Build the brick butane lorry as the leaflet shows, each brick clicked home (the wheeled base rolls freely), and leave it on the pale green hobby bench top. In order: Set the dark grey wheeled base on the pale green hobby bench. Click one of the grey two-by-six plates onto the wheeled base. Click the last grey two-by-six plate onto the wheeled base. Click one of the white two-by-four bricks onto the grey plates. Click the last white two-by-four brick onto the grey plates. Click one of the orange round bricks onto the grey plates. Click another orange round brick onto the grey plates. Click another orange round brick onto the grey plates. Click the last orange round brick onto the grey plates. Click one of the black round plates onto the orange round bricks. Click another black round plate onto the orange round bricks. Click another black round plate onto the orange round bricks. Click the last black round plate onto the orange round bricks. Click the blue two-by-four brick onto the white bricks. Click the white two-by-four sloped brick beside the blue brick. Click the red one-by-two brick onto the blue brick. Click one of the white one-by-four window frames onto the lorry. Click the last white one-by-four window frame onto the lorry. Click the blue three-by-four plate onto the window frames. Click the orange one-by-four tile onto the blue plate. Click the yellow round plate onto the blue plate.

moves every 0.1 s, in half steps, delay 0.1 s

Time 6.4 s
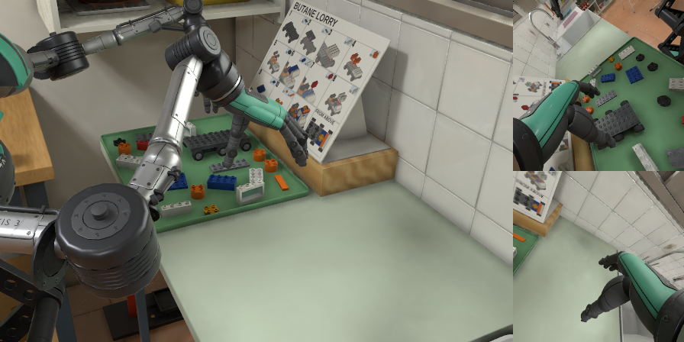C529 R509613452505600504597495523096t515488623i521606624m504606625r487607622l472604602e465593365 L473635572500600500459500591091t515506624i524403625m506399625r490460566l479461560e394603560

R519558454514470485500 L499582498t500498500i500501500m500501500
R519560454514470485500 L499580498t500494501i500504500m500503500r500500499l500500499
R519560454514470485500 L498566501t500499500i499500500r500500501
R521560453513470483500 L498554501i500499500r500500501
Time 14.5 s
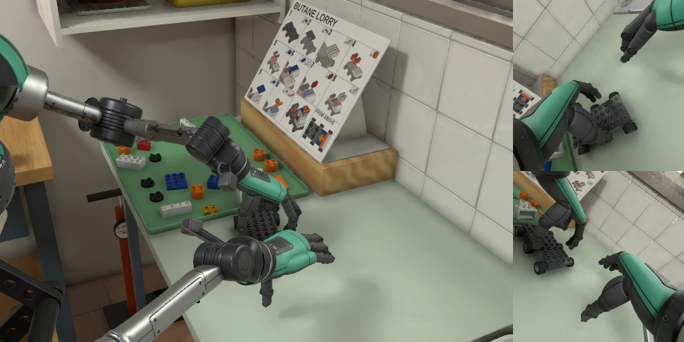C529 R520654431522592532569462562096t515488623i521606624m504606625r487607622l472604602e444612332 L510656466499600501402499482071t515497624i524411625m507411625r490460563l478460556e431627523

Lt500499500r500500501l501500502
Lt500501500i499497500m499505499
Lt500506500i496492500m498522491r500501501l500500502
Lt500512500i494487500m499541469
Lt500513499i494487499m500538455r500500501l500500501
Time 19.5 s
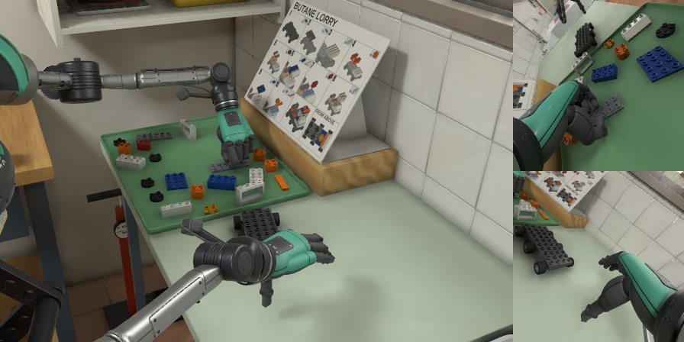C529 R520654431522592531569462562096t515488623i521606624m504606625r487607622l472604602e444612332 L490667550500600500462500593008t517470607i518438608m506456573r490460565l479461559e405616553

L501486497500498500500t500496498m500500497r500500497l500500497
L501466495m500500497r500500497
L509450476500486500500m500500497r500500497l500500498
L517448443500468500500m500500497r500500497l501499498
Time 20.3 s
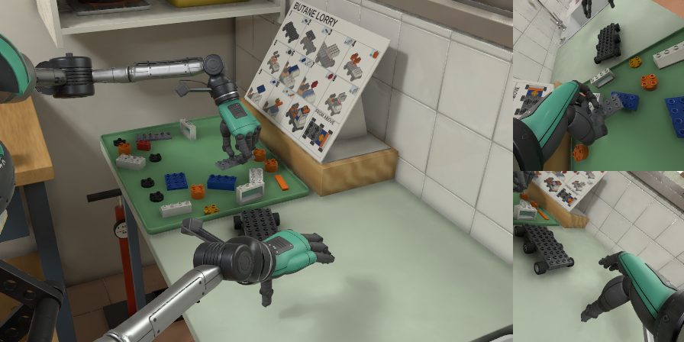C529 R520654431522592532569462562096t515488623i521606624m504606625r487607622l472604602e444612332 L495656534499600501435499576008t518470607i518438608m506456566r490460559l479460553e400614556

L533492387499436498500m500499499r499498499l500499499
L535492386497438499500e540518476
L535492386497438499500e556522464
L534492389499436498500
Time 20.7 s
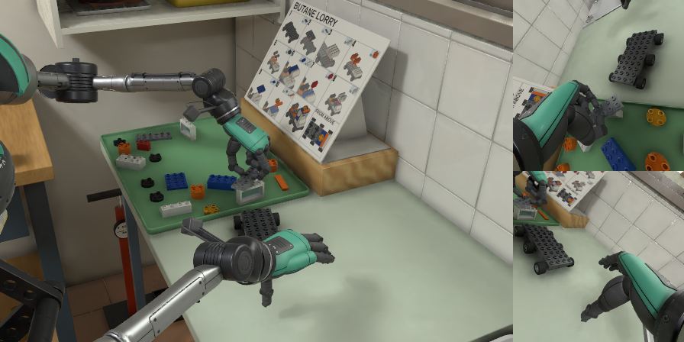C529 R520654431522592531569462562096t515488623i521606624m504606625r487607622l472604602e444612332 L503655508498600500407499536008t518470607i518438608m506455564r490458557l478459552e407618551

L533494392501438497500
L531500400500442500500
L523510421500454500500
L514524452500472500500
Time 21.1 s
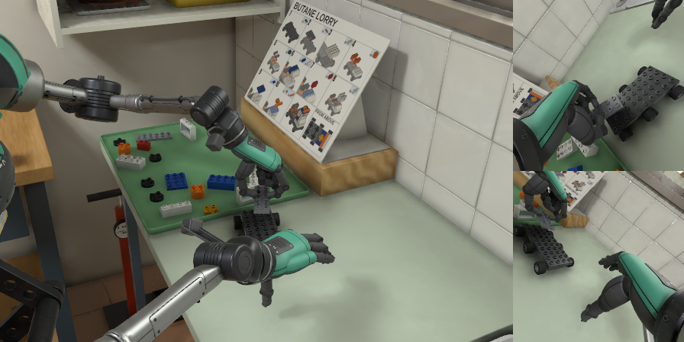C529 R520654431522592531569462562096t515488623i521606624m504606625r487607622l472604602e444612332 L510654487499600499400499494008t518470607i518438608m506455564r490458557l478459552e422624537

L505526481502486499500
L501520497
L500510500
L500504500
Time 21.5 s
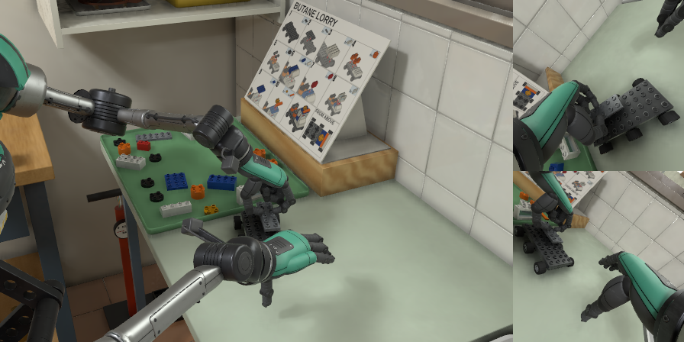C529 R520654431522592531569462562096t515488623i521606624m504606625r487607622l472604602e444612332 L511658483499600500401499484008t518470607i518438608m506455564r490458557l478459552e423626534

hold
hold
hold
L497500499498502501500
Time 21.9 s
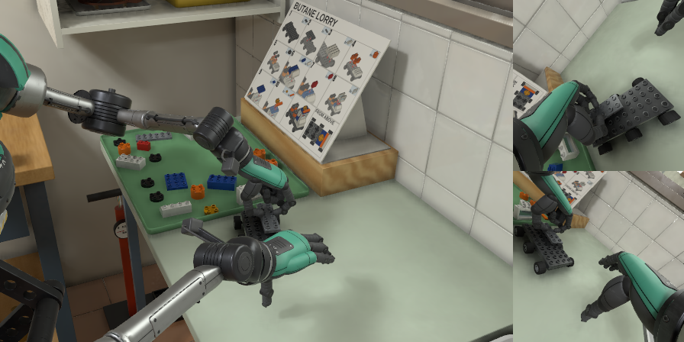C529 R520654431522592532569462562096t515488623i521606624m504606625r487607622l472604602e444612332 L511659483499600500401499484008t518470607i518438608m506455564r490458557l478459552e423627534

L497502499
L497504499
hold
L500504500
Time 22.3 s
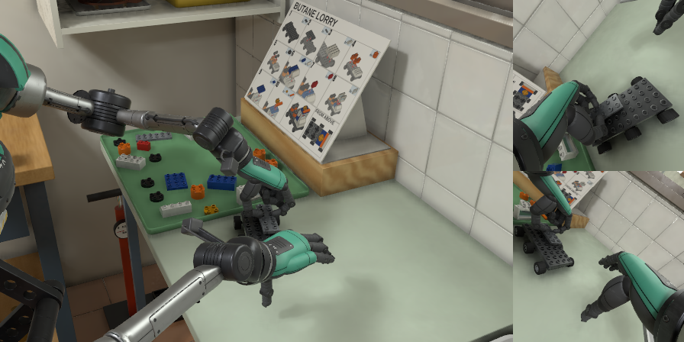C529 R520654431522592532569462562096t515488623i521606624m504606625r487607622l472604602e444612332 L511660482499600499401499485008t518470607i518438608m506455564r490458557l478459552e423627534

L500506500
hold
Lt500497498l500500501
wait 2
L498516501501500497500t501496498i501506498l501500499
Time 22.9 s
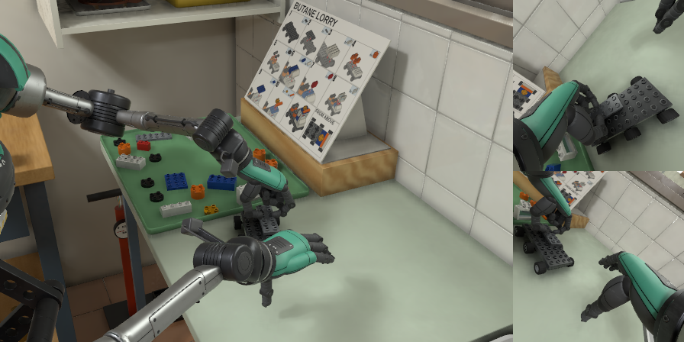C529 R520654431522592532569462562096t515488623i521606624m504606625r487607622l472604602e444612332 L511660482499600499401499485008t517469607i518438608m506455564r490458558l478459552e423627534

L498528501m500500499r500499499
L498536501501500497500l500500499
L498544501r500499499
L499544503501500509500
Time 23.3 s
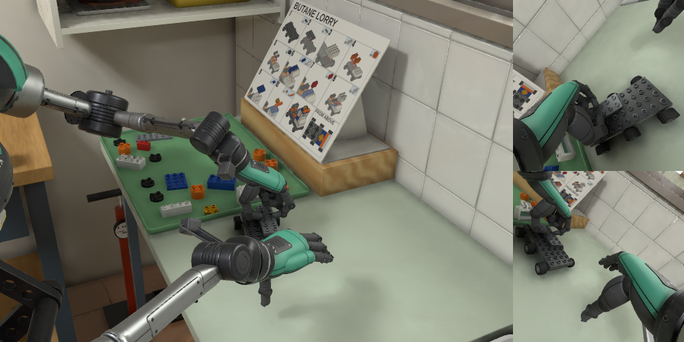C529 R520654431522592532569462562096t515488623i521606624m504606625r487607622l472604602e444612332 L511661482503600499401503486008t518469605i518437607m506455563r490457557l478459552e421628534

L500542504500500516500
L500538504500500519500
L499538505500500516500
L499538505502498508500
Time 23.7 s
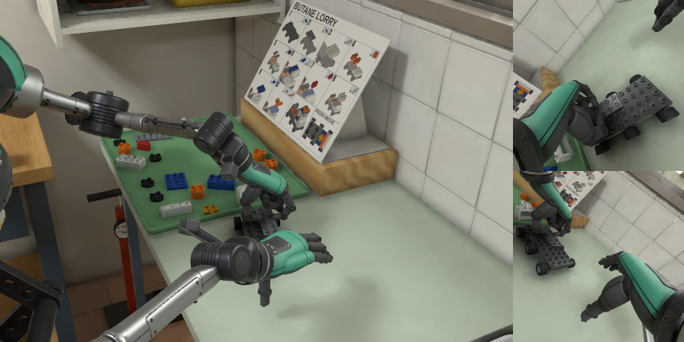C529 R520654431522592532569462562096t515488623i521606624m504606625r487607622l472604602e444612332 L511662482498600498401497486008t518470605i518437606m506455563r490457557l478459551e423628533

L497538507503498498500e491504508
L497538507503500493500e484506512
L497536507503500493500
L498536504502498496500
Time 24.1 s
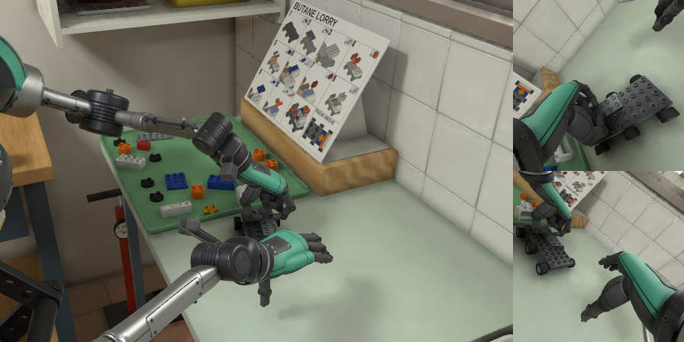C529 R520654431522592532569462562096t515488623i521606624m504606625r487607622l472604602e444612332 L511662482501600499401500486008t518469605i518437606m506455563r490457557l478459551e422627534

hold
L500526504501500506500
L500514504
R505502501 L500506504500500507500
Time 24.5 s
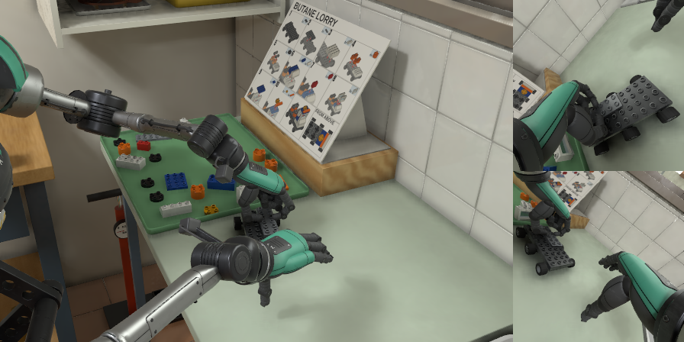C529 R520654431522592532569462562096t515488623i521606624m504606625r487607622l472604602e444612332 L511662482503600499401502486008t518469605i518437607m506455563r490457557l478459551e422627535

L499500503500500507500
L499500503
hold
hold
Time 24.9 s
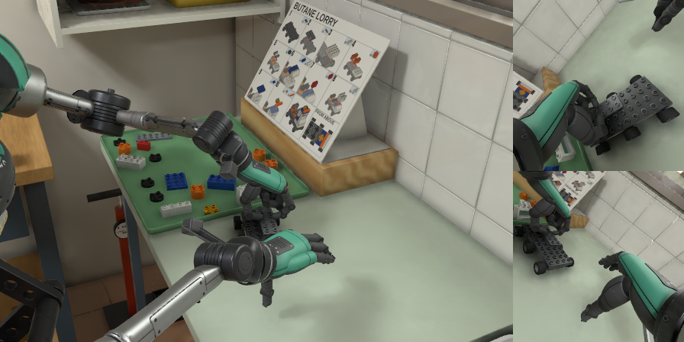C529 R521654431522592532569462562096t515488623i521606624m504606625r487607622l472604602e444612332 L511661482499600499401499486008t518470607i518438608m506455563r490457557l478459551e422627535

hold
hold
L499500498t500498499i500503499
L499498498t500500501i500501500
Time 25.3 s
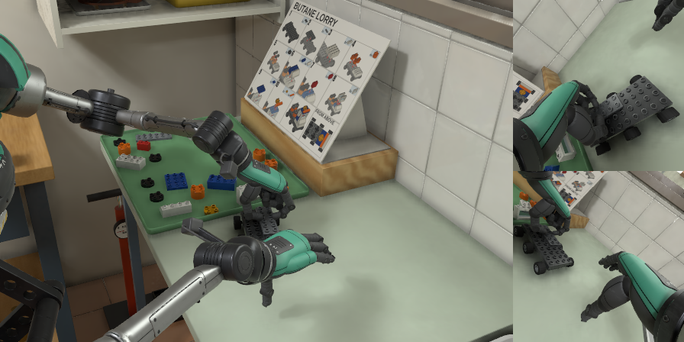C529 R520654431522592532569462562096t515488623i521606624m504606625r487607622l472604602e444612332 L511661483499600499401499486008t518470607i518438608m506455563r490457557l478459551e422627534

Lt500501500i500499500
L498494501499500498500t500502500i500498500
L496478505499498498500t500503500i500497500
L492464514500494500500t500504500i500496500m500500501
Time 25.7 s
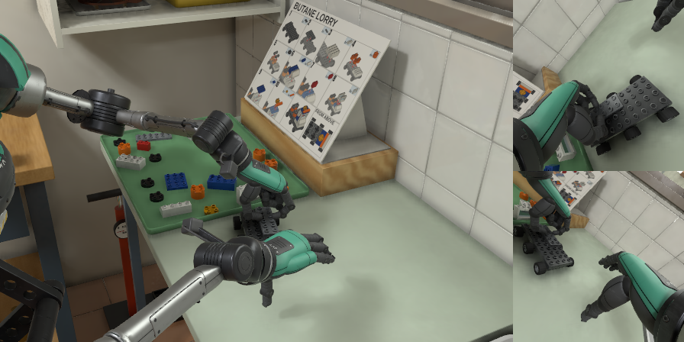C529 R520654431522592532569462562096t515488623i521606624m504606625r487607622l472604602e444612332 L511661482499600499401499486009t518470607i518437608m506455563r490457557l478459551e422627535

L474468539500484500500t499505501i499494500m500501505r500501502l501501504
L456482566500472500500t499504500m500502507r500503504l500501503
L442494583500464500500t499502499m500501507r500501503l501503504
L439498590500460500500m500500506r500501506l501501504e444488550
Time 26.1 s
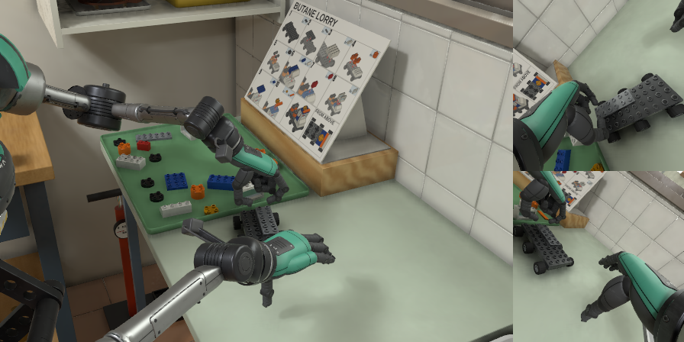C529 R521654431522592532569462562096t515488623i521606624m504606625r487607622l472604602e444612332 L504655492500600499404500472017t517476607i517431608m506457569r490459559l478460554e415625542

L438504591501460502500l501501504e441482549
L439506590501460502500r500501505l500499503e439480546
L439504590501458502500r500500502l500500502
L438504591501458502500r500500501
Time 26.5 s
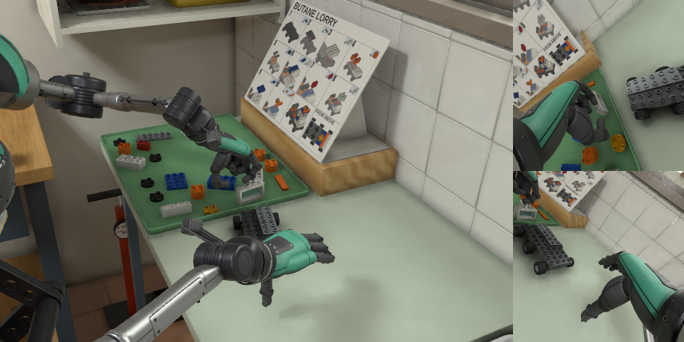C529 R520654431522592532569462562096t515488623i521606624m504606625r487607622l472604602e444612332 L491656511501600499416500446018t517476606i517430608m506457574r490460565l478461559e402621552

L438504591501460502500r500500501
L438504591500460500500
L438504591500460500500
L438504591501460502500
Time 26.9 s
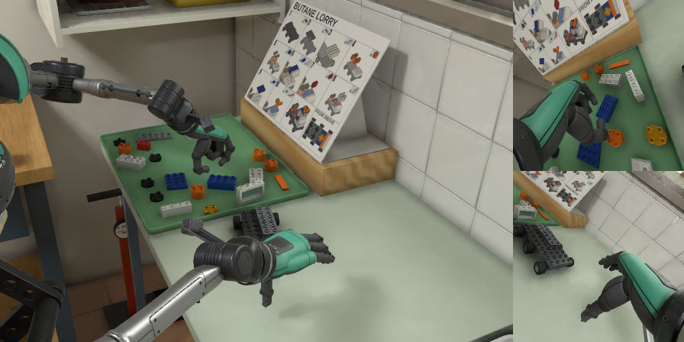C529 R520654431522592532569462562096t515488623i521606624m504606625r487607622l472604602e444612332 L478656529501600499436500424018t517476606i517430608m506457574r490460566l478461560e388613559

L438504591501460502500
L439502590501460502500
L439502590501460502500
L438504591501460502500
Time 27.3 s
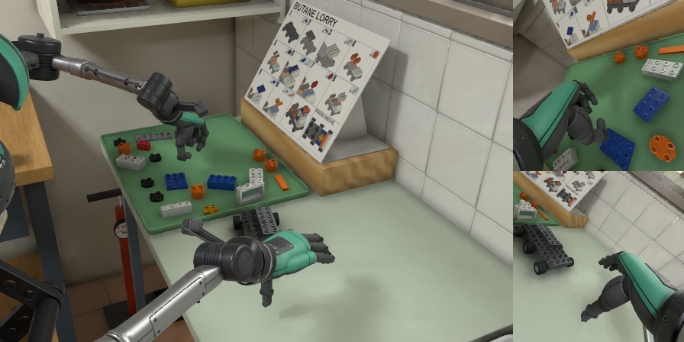C529 R520654431522592532569462562096t515488623i521606624m504606625r487607622l472604602e444612332 L465657548501600499460500408018t517476606i517430608m506457574r490460566l478461560e377598563

L438504591501460502500
L438502591500460500500
L439502590500460500500e471436494
L439504590501460502500
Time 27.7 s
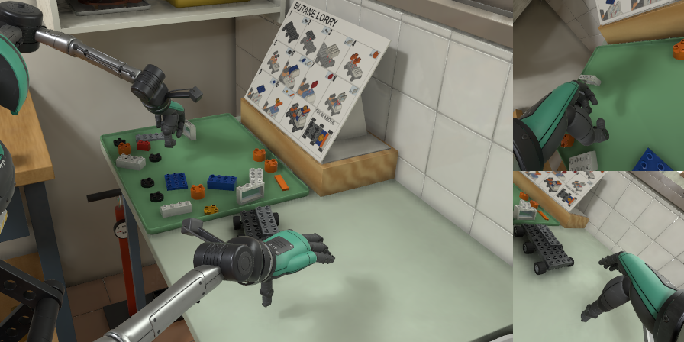C529 R520654431522592532569462562096t515488623i521606624m504606625r487607622l472604602e444612332 L454658564501600500485500401018t517476606i517430608m506457574r490460566l478461560e371585563

L440506587501462502500
L441508584501464502500
L450514569501470502500
L464522549500476500500
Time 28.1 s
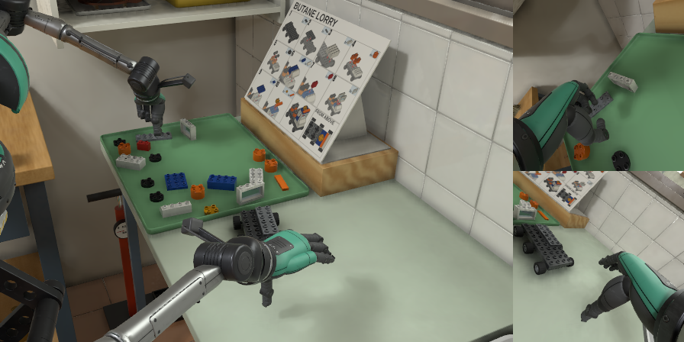C529 R520654431522592532569462562096t515488623i521606624m504606625r487607622l472604602e444612332 L440660585500600500516500401018t517476606i517430608m506457574r490460566l478461560e366575561

L482528525
L495530508
L500520500501500502500
hold
